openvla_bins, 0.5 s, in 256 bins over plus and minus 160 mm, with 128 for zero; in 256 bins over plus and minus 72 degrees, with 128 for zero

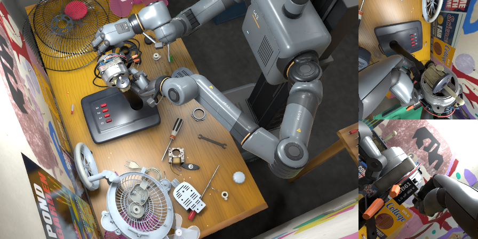R -256 -220 1153, -66 39 64, -63 18 -76, 0, tips 15 44 121, 24 50 124, 6 49 121, -14 43 56. L -170 -151 1147, -77 -63 12, 18 -39 -90, 0, tips 17 -36 107, 24 -53 109, 6 -44 73, -13 -40 65. Base. Camera 1384, 4 -38 -93

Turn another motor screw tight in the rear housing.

128 128 128 128 128 128 0 128 128 128 128 128 128 128 128 128 128 128 128 127 129 128 111 100 140 0 129 124 126 128 132 125 128 128 124 128 128 124 128 128 128
